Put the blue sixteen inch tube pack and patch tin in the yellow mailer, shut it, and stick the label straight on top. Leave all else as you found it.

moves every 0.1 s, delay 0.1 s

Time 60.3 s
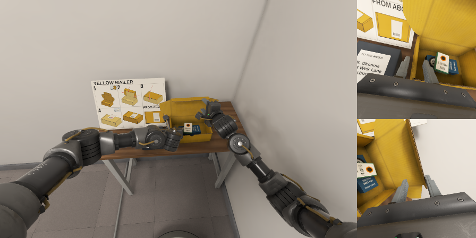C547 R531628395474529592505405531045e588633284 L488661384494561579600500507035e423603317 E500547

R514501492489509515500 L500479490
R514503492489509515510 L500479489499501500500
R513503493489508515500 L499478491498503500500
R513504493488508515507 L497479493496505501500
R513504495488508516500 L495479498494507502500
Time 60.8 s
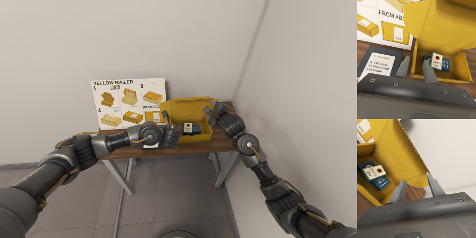C547 R538629391479541589533417545061e586636280 L488651379496563578600500504035e419607313 E500547

R512505497489508516508 L493480502492509502513e507525482
R512506499489507516500 L491480506492511501500e513522484
R512507501489506516507 L490479509492512501529
R511507503488506516500 L489481513493512500500
R510508506488506516506 L488483516494513500522
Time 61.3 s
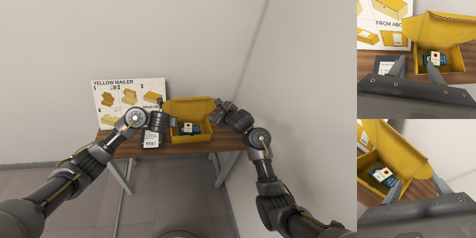C547 R544632390477551583560440554077e578638280 L485640381508573568599502486063e423618305 E500547

R509508509488505516500 L488487521497513499500
R509509513489504516500 L489490525500513498506
R508509517488504517500 L491497528503512497500
R507510520488503517500 L494502529505511496500
R507510524488502516500e497477531 L497508528508509496500
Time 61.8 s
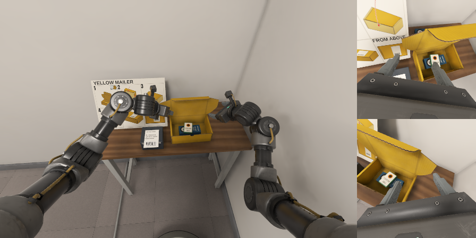C547 R549636396467560573577472557083e569633289 L480636392525573563594499465084e420613309 E500547

R507510526489502514500 L498510525510507497500
R505508525490501512500 L500511519509505497500
R504506520493501509500 L500509514507504498500
R503503512496501505500 L500506507505502499500
R501501505498501503500 L500503503
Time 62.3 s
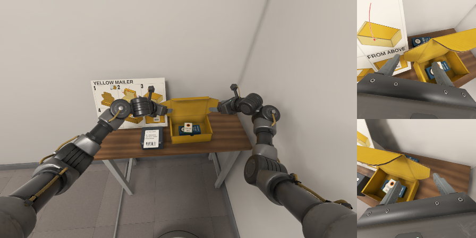C547 R551641407456563564581498558083e570621303 L479641402534564569589500455084e413613307 E500547

hold
R500500500500500500500
hold
hold
hold
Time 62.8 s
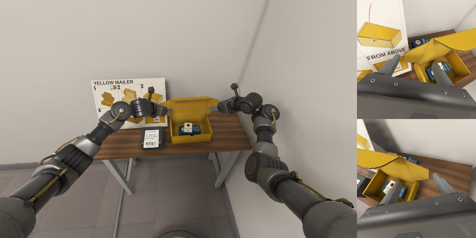C547 R551641408455563564582500558083e571620305 L479641403535563570589500455084e413613307 E500547

L500499500e504504498
Le513513493
L501500500e521519488
Le525521486
Le527519486
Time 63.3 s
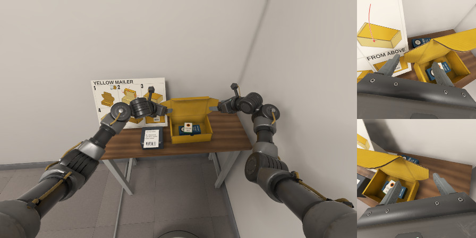C547 R551641408455563564582500558083e571620304 L479641403535563570589500455084e417618304 E500547

Le528518486
Le529516487
Le527513488
hold
hold
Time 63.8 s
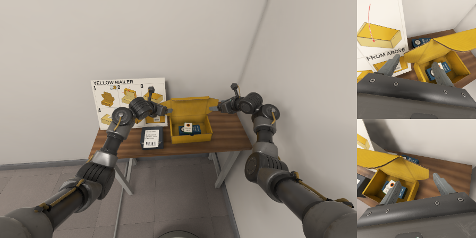C547 R551641408455563564582500558083e571620304 L479641403535563570589500455084e431626298 E500547

L499500500
hold
hold
R498502503 L501501503
R496504508 L503504508
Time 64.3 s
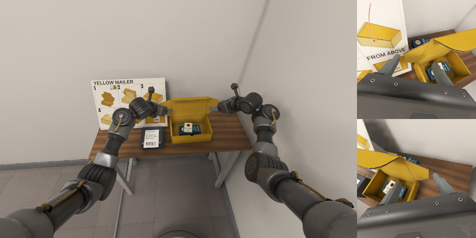C547 R551641408455563564582500558083e571620304 L479641403535563570589500455084e432626298 E500547

R491508515501499500500 L506508515501500500500
R489510520 L508511519501499500500
R490510519501499500500 L507510519501499500500
R494507514501500500496 L504507514501499500495
R498505506501500500500 L501504506
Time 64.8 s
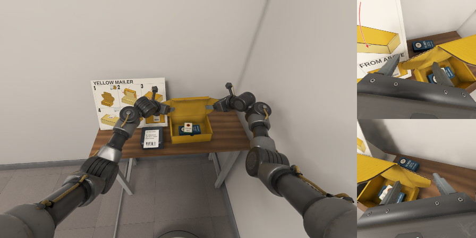C547 R547645416454562564581499559083e571616308 L482645411534562571590501456084e434622301 E500547

R501501501501500500484 L499501500501500500479
R504500496 L497500495
R505500494500500500484 L496500493500500500482
R505500493500501500500 L496500492500499500500
R501500492500502500486 L500500491500498500486
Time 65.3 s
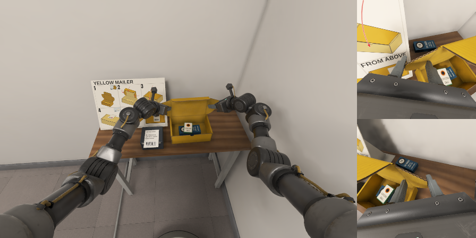C547 R549646416454561564581499559049e572616308 L480646410534561571590501456049e433623301 E500547

R500500490500504500500 L501500491500496500500
R495500488500505500489 L506500489500495499489
R493500489501507501500 L507500490501492499500
R492502489501509501494 L508501490501490500494
R492502490502511501500 L508501491502489500500
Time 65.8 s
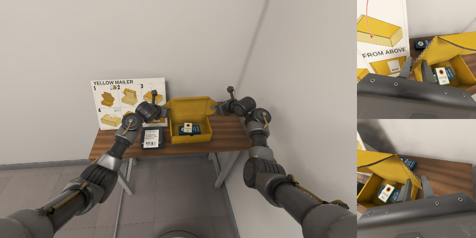C547 R549646411460561569586499550021e569623302 L481646406527561575594501466021e433627297 E500547

R492502491502513500495 L508501491503487500495
R492501491503514501500 L509501492503486499500
R491501491503515501500 L510501493503485499500
R491501492504516501500 L510501494503484499500
R490501493503516502497 L509501494503484500497
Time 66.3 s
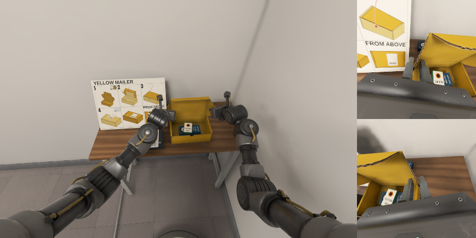C547 R546647407477557579596499529016e563632290 L485647402510557582599501488016e435629295 E500547

R491501494503514502500 L508502495503485499500
R491501495503512501500 L508501497503487499500
R493501497503510501500 L507501498503490499500
R494501497502508501500 L506500498502493500500
R496501498502505501500 L504500498502495500500
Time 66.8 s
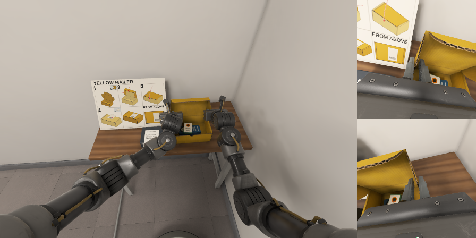C547 R542647404493553585600500509013e560636283 L489647400493553585600499509013e442625299 E500547

R497501497503503500487 L502500498503497500487
R499503496506501500500 L502502496506498500500
R500505493510501501500 L501505493510499501500
R501507490514500502500 L501508490515500501500
R500509489518500502500 L502510489518500501500
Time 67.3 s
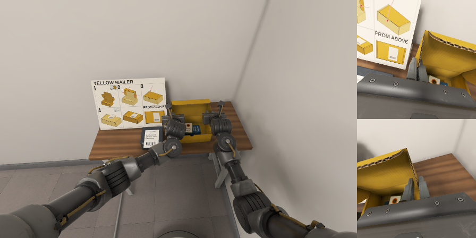C547 R542649402496544590600501504013e560639279 L490649398488543589599499513002e444625299 E500547

R500511489520500502500 L501512489520500502500
R502511490521500501500 L501513489519500502500
R502511491520499501500 L500513490518502502500
R502510492517498500500 L500512491516502502500
R502508494512498499500 L499509493511502502500
